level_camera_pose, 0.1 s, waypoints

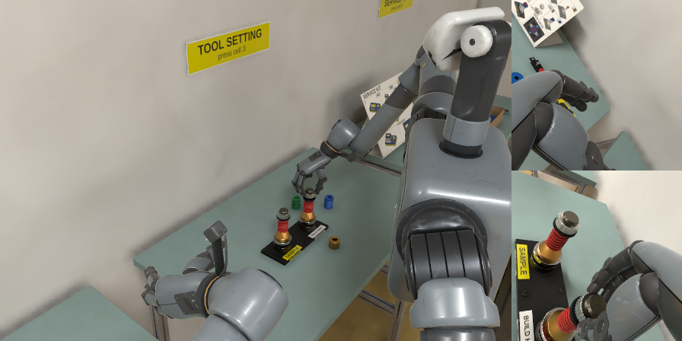R 180 802 1260, 0 100 0, -98 0 -18, 29, tips 17 22 123, 25 68 125, 6 68 124, -14 43 56. L -108 498 566, -3 30 95, 89 -42 16, 96, tips 17 13 122, 29 -106 123, 6 -107 125, -18 -107 121. Base. Camera 1807, 0 50 87, 100 -1 0
R545701565500600500402500482029t500500500i500500500m500500500r500500500 L473625392497530595589458516096t500500500i500500500m500500500r500500500 B500500500

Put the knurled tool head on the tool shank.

R545700565500600500402500482014t504529492i499486496m500488495r500499500 L473624391 B501500500
